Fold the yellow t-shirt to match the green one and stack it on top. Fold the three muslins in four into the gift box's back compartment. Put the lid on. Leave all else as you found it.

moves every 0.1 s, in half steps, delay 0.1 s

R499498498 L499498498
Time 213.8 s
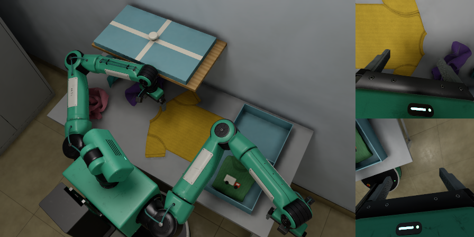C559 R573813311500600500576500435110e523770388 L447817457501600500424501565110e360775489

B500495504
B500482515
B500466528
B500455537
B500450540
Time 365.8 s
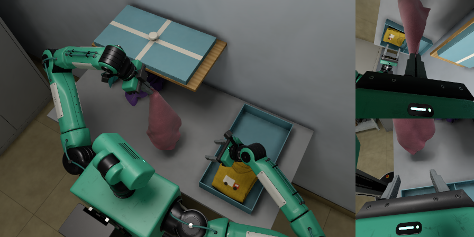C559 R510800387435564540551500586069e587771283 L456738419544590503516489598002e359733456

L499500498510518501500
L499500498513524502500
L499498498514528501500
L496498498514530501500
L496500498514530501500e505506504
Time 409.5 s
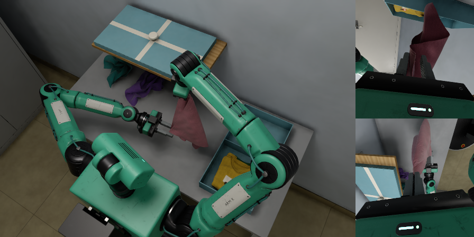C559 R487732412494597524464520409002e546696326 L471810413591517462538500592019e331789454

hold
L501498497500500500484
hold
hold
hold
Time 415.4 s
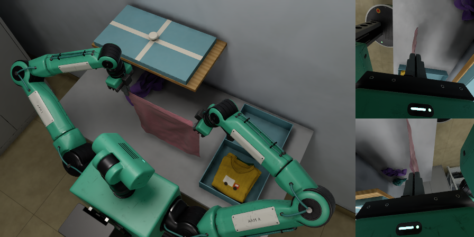C559 R495765396457586526449500414002e574722307 L427765437509599494552500586002e332733444

R503498505501500497500 L500502507502500499500
R503502517501500495500 L501506518505498497500
R504506527501502490500 L504512527507498496500
R504510535504504486500 L504516535509500495500
R505514536504504484500 L503520537510500494500
R505518536505502485500 L504522535510498494500e491510501
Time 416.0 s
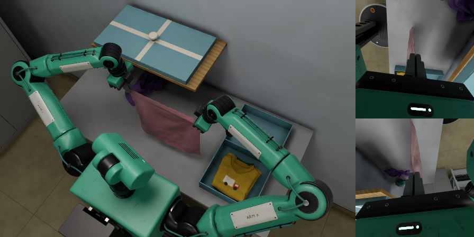C559 R496767402462588528448504415002e572719312 L428767442511599499551495586002e331736445

R504522535504502486500 L504526535509498495500
R503526533503502489500 L501528534509500495500
R502530531504502491500 L500532532509500495500
R501534530504502491500e483486531 L498536529507498496500
R499536519501502490500 L498538517
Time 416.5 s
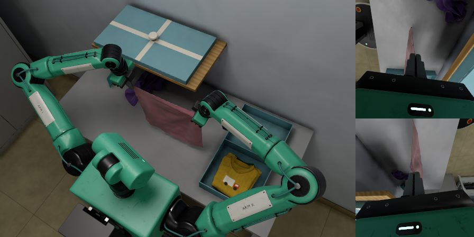C559 R496773411472591531447513416002e568715321 L429774452516598507550486585002e329740445

R499536505498502492500 L497538506
R497540495492502493500 L496540498498502504500
R496542489488500495500 L496544489494502506500
R494540482487498498500 L493542483491500505500
R491536477487498501500 L488538479490500506500
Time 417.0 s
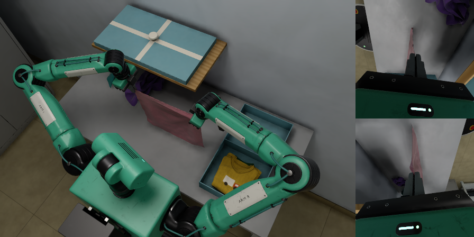C559 R495784414478594527447512416002e565714328 L428785454515599506550487585002e328744447

R487532470488498503500 L483534471490500506500e495508499
R483530466489498504500 L480532465490500506500
R482530464489498504500 L482530464490502506500
R484530465489498504500e502508508 L483530466490502506500
R486530469490498506500e502508508 L482532469490500506500
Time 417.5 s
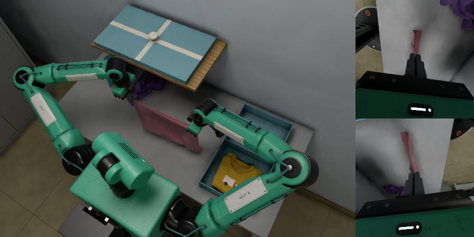C559 R491794407474595517449501414002e566716332 L424794447510599496551498586002e326748446

R484530468491498505500e506512510 L482532469490500506500
R484530468491500505500e505514513 L482530469490500506500
R485530467490498506500 L483532466490502506500
R485530467489498504500 L484532468491502505500
R484530468490498503500 L482532469491500505500
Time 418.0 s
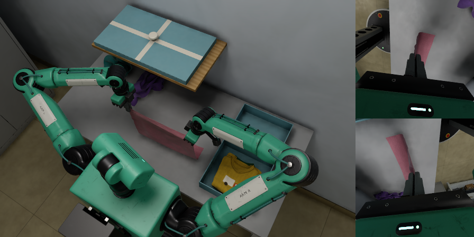C559 R487802399468595508450491414002e567719334 L419803439504599487551509585002e324751446

R485530470491498505500 L482532469490500506500
R485530470490498506500 L482532469490500506500
R486532469490498506500 L484532468490500506500e500506500
R485532470491498505500 L485532470491502505500
R485530470490498503500 L483530471491502505500
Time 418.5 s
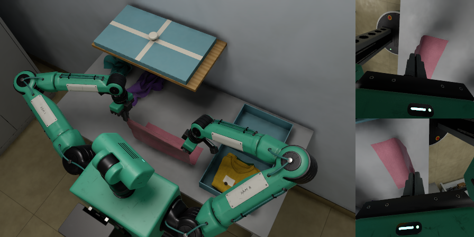C559 R482811391463593499452481414002e569724338 L415812432499598478551519584002e322755446

R485530470490498503500 L482532469491500505500
R486532471491498505500 L483534471491500505500
R487532470491498505500 L485532470491500505500
R487532470491498505500 L486530471491500505500
R488528475493500504500e498512520 L485528474491500505500
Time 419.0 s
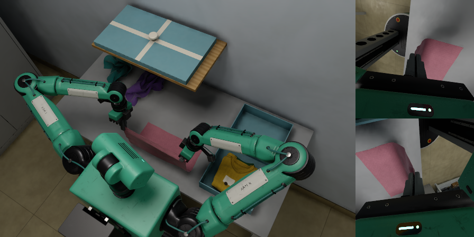C559 R478820384459591491455472415002e570729343 L410821425495596471550528582002e321759446

R490522478495500503500 L487524478493502504500
R493516483494498501500 L492518482495502503500
hold
R501502495 L500502496
hold
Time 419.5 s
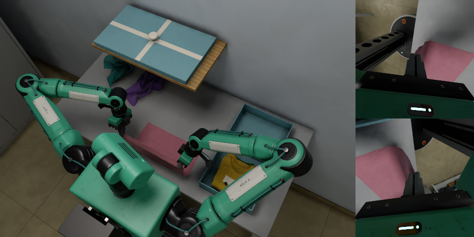C559 R475825380457589486456466417002e569731347 L408826420491594466550534580002e321761446

hold
hold
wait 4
R502498499
R505500504 L504500502
R510502508 L508500509499500503500
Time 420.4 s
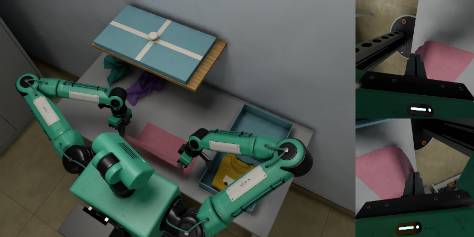C559 R476825380457589486456466417002e569731347 L408826420491594466550534580002e321761446

R515504517498500501500 L514502515498500504500
R518506522 L518504519497500502500
R520508523498500501500 L520506523
R519508524498500501500 L519508521498500501500e528488516
R519510524 L519508521
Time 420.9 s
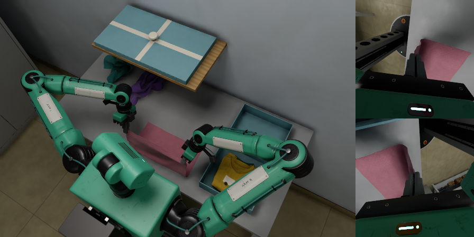C559 R480827386456588485457464417002e571735347 L412828426490593464549536579002e326760450

R519510524 L520510523498500501500
R519512524500500500500 L519512521
R518516522 L518516522
R518520522 L519518524
R518520522e499518514 L518520522
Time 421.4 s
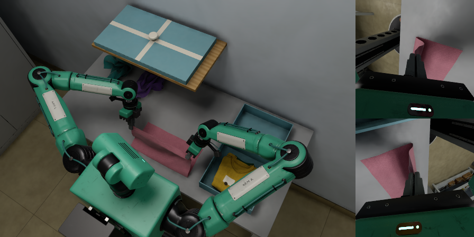C559 R485831393455588484457464417002e573740348 L418832433489592462549538579002e332759454

R518522522e501516513 L517520520
R517522520e502516511 L517522520
R516522519e500520512 L517522520
R515522521e499520514 L514522520
R514522520 L514522520
